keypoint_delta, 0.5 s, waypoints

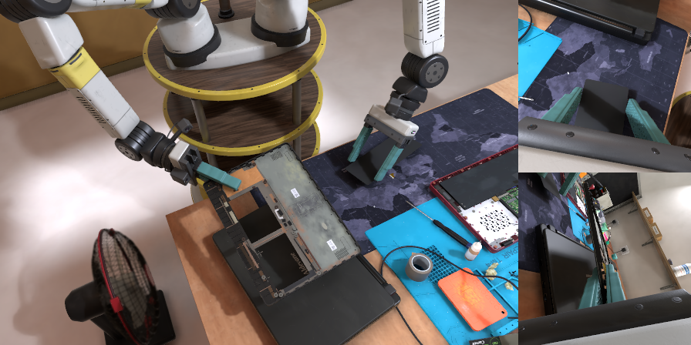R -107 641 507, 88 14 -45, 4 -97 -23, 8. L 207 735 621, -44 82 -36, -62 1 78, 75. Camera 781, -6 76 64, 100 8 0

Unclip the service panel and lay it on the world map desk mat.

R490537503500491497501505504 L498510498508501497497504512
